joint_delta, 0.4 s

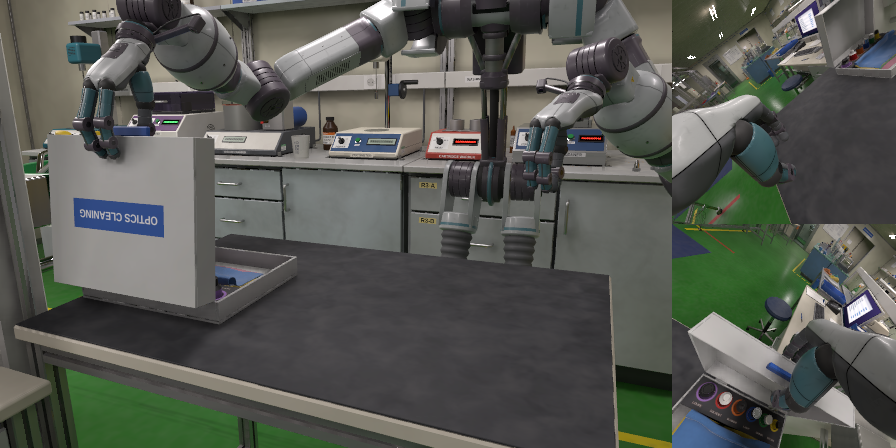R joints 65 40 -28 74 44 -79 10, 862 -445 296, -4 -1 -100, 100 -1 -4, 53, tips 21 21 153, 30 95 154, 6 95 155. L joints 14 33 -11 138 26 -81 18, 522 180 205, 17 -6 -98, -94 30 -18, 45, tips 21 -26 153, 30 -91 155, 6 -91 155. Torso joints 552. Base. Camera 1531 240 377, -88 -41 -25, -41 91 -3

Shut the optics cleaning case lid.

R410549539621497546548499t500500500i499499500m500499500 L501500500498500500499501t500500500i500500500m500501500 B500500500
